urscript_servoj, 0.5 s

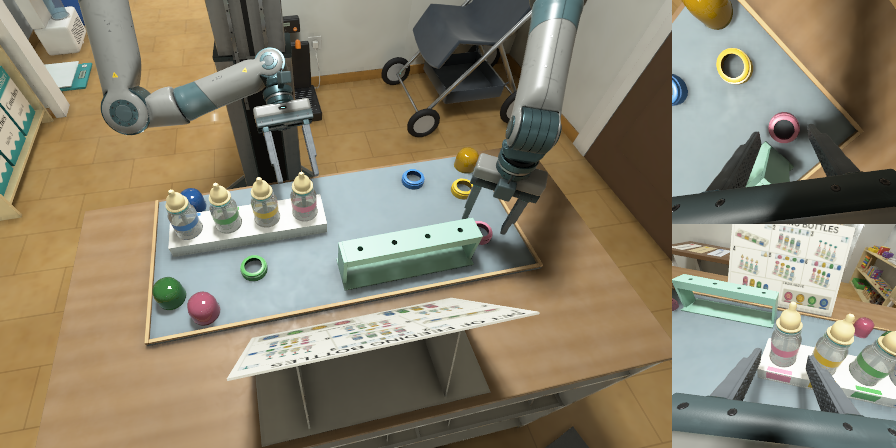R joints 29 7 -93 115 -30 -98 79, 444 106 107, 84 14 -53, 17 -99 0, 73. L joints 79 58 -114 78 91 -56 -10, 594 516 62, 0 0 -100, 52 86 0, 76. Torso joints 876. Base. Camera 1077 115 764, -59 8 -80, 12 99 1
servoj([0.5024, 0.1304, -1.6292, 2.0035, -0.5232, -1.7184, 1.3832]) # right
rq_move(110) # right
servoj([1.3799, 1.0064, -1.9878, 1.3607, 1.5869, -0.9830, -0.1705]) # left
rq_move(104) # left
set_torso([0.876])
set_base([0.000, 0.000, 0.0000])

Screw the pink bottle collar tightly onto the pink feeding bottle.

servoj([0.5030, 0.1321, -1.6275, 2.0039, -0.5217, -1.7167, 1.3827]) # right
servoj([1.3323, 0.9807, -1.9816, 1.3130, 1.5920, -0.9477, -0.1879]) # left
set_base([0.000, 0.000, 0.0001])
